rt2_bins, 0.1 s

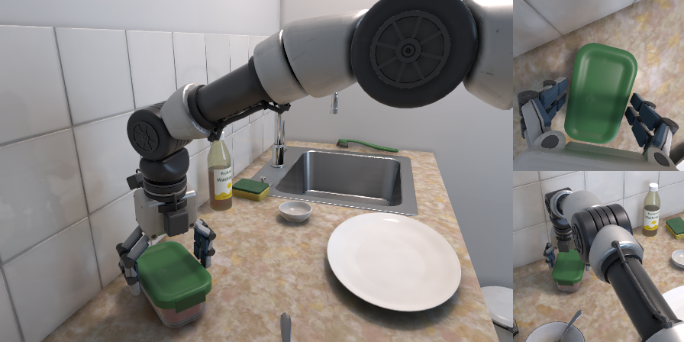R 448 -556 60, 2 -14 -99, -99 -17 0, 112. Camera 533 -18 428, -40 -85 -34, -91 43 -1

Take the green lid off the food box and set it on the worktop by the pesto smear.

0 128 128 128 128 128 128 17
